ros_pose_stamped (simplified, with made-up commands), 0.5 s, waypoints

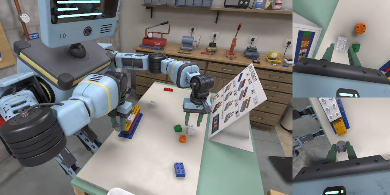R 363 -97 97, 0 -1 -100, 100 -6 0, 30. L 649 89 68, -1 0 -100, -95 -30 1, 44. Base. Camera 661 -563 571, -30 80 -52, 93 37 3
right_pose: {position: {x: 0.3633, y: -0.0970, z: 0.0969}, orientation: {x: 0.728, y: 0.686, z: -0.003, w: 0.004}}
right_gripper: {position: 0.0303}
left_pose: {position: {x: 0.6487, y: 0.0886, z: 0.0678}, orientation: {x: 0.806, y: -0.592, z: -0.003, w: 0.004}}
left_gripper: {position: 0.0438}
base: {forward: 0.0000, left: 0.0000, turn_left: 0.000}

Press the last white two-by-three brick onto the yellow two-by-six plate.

right_pose: {position: {x: 0.3767, y: -0.0558, z: 0.1094}, orientation: {x: 0.663, y: 0.749, z: -0.002, w: 0.001}}
right_gripper: {position: 0.0002}
left_pose: {position: {x: 0.6490, y: 0.0886, z: 0.0687}, orientation: {x: 0.806, y: -0.592, z: -0.002, w: 0.004}}
base: {forward: -0.0001, left: 0.0000, turn_left: 0.000}
